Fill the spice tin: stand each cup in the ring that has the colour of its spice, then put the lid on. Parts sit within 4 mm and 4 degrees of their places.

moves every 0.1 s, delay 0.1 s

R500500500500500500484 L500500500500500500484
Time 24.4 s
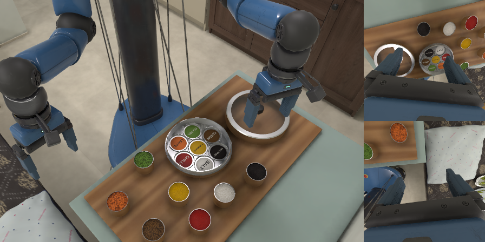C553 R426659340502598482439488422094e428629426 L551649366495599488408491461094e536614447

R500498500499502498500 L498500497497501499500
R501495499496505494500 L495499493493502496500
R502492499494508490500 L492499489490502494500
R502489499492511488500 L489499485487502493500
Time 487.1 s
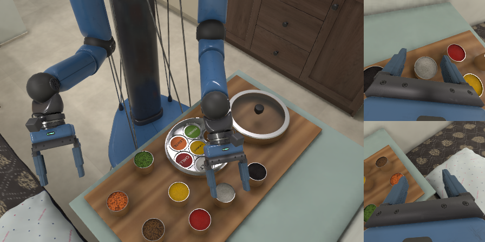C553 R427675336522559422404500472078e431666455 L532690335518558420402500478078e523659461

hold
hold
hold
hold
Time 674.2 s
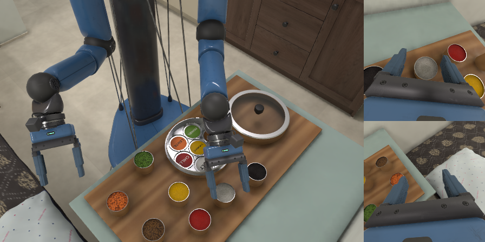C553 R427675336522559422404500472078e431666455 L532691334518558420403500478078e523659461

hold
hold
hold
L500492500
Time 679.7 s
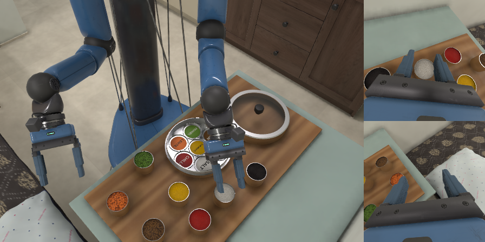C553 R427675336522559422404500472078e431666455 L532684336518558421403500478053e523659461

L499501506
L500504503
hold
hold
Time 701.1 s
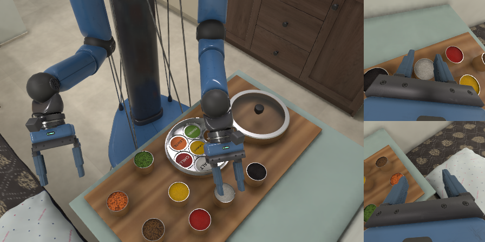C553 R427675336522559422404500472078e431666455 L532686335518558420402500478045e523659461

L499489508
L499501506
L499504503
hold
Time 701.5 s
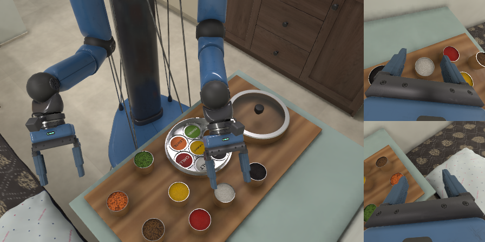C553 R427675336522559422404500472078e431666455 L531683338518558420402500478078e523660463

hold
hold
L500506498
L501513495
L501514494
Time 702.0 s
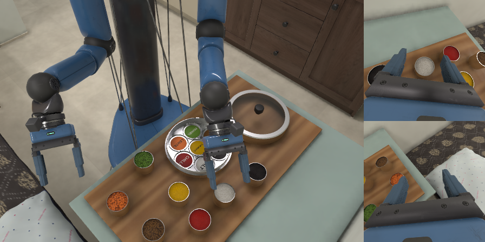C553 R427675336522559422404500472078e431666455 L531684337518558421402501478078e523660463

L501512494
L501509496
L501506498500500501467
L500503499
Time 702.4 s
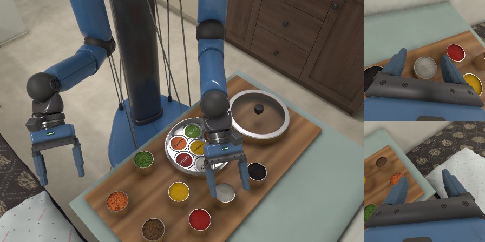C553 R427675336522559422404500472078e431666455 L532690335518558420402501478078e523659462

L500502499500500500500
hold
hold
hold
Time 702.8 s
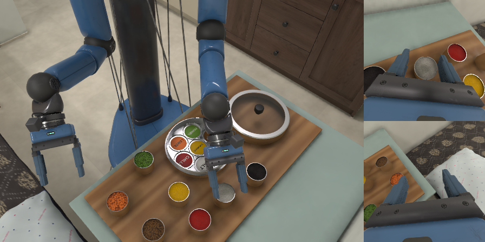C553 R427675336522559422404500472078e431666455 L532691334518558421402500478066e523659461

hold
hold
hold
L500492500
L500484501500500500533
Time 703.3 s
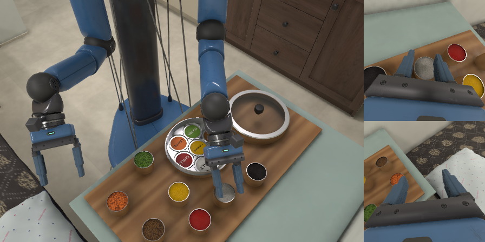C553 R427675336522559422404500472078e431666455 L532691334518558421402500478045e523659461

L499478504
L498478508
L498489508
L499501506
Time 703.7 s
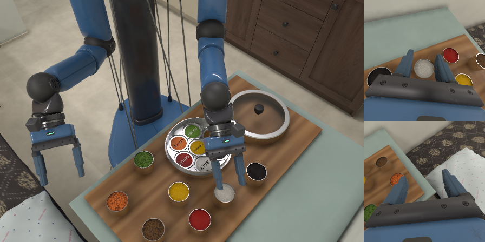C553 R427675336522559422404500472078e431666455 L531682337518558420402500478056e523659462

L500504503
hold
hold
hold
hold
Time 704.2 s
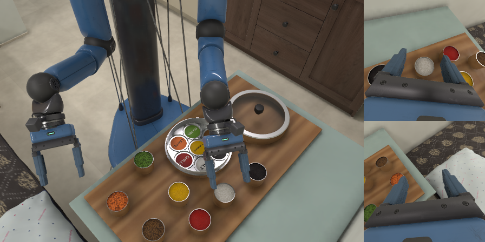C553 R427675336522559422404500472078e431666455 L531683338518558420402500478078e523660464

hold
L501507497
L501513495
L501514494
L501512494
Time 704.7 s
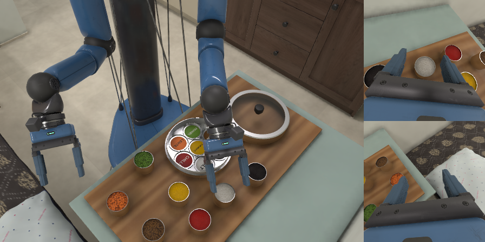C553 R427675336522559422404500472078e431666455 L531686337518558421402500478078e523659463

L501509496
L500505498500500500467
L500503499
L500502499
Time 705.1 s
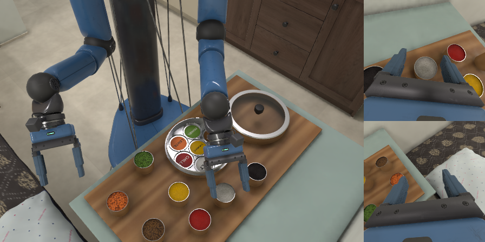C553 R427675336522559422404500472078e431666455 L532690335518558421402500478078e523659461

hold
L500500500
hold
hold
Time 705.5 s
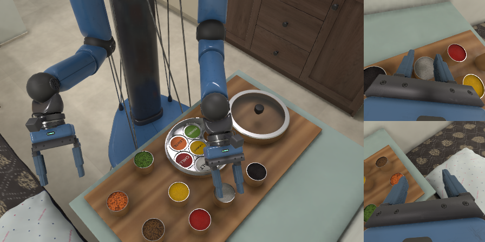C553 R427675336522559422404500472078e431666455 L532691334518558421402500478045e523659461

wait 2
L500492500
L500484501500500500533
L499478504
L499478508
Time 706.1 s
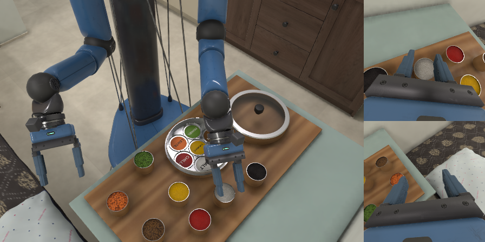C553 R427675336522559422404500472078e431666455 L532688335518558421402500478045e523659461

L499489508
L499501506
L499504503
hold
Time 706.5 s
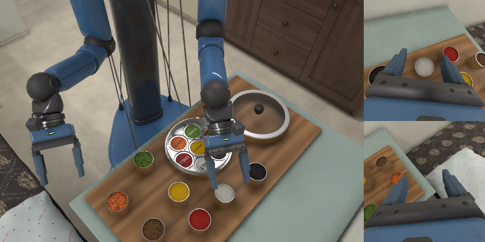C553 R427675336522559422404500472078e431666455 L531683338518558421402500478078e523660463

hold
hold
L501506497
L501512495
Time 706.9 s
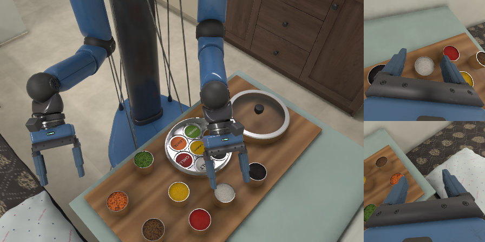C553 R427675336522559422404500472078e431666455 L531683338518558421402500478078e523660464

L501514494
L501513494
L501509496
L501505498499500500467
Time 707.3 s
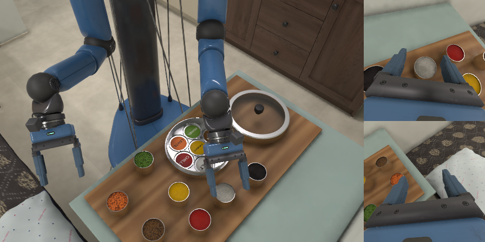C553 R427675336522559422404500472078e431666455 L532690335518558421402500478078e523659462

L500503499
L500503500
hold
hold
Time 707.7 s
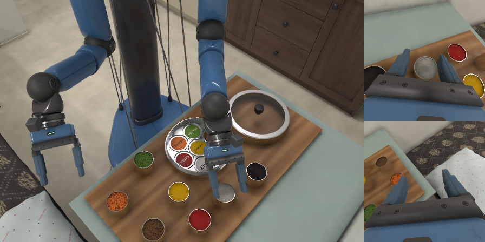C553 R427675336522559422404500472078e431666455 L532691335518557420402500478057e523659461

hold
hold
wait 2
L500492500
L500484501500500500533
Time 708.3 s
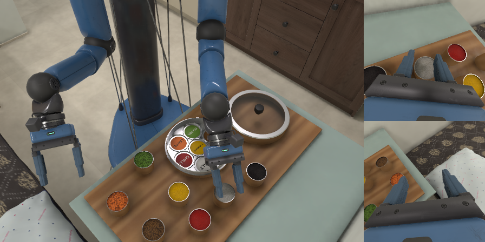C553 R427675336522559422404500472078e431666455 L532691335518557420402500478045e523659461

L499478504
L498478507
L498489507
L499501506
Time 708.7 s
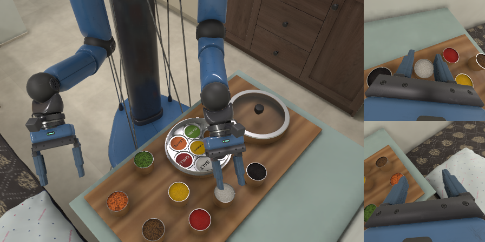C553 R427675336522559422404500472078e431666455 L531682337518557420402500478045e523659462

L500504503
L500502501
hold
hold
